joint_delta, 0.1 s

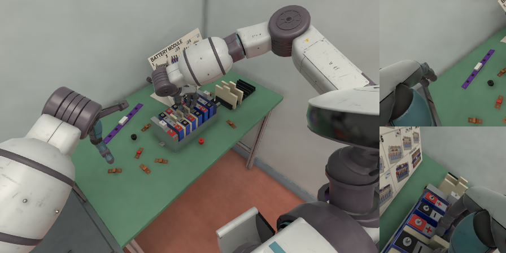R joints 133 10 -120 86 88 -98 146, 769 -17 136, -2 -3 -100, 25 -97 3, 21, tips 22 37 153, 34 79 155, 9 79 155. L joints 149 82 -105 129 73 -79 56, 600 381 329, 1 0 -100, -99 -15 -1, 119, tips 21 36 139, 30 -151 139, 6 -151 140. Torso joints 437. Base. Camera 101 331 850, 58 -32 -75, -50 -87 -2

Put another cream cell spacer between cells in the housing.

R512506509505505489494501t500499500i500500500m500500500 L500501500501500499500500m500500499 B500500500
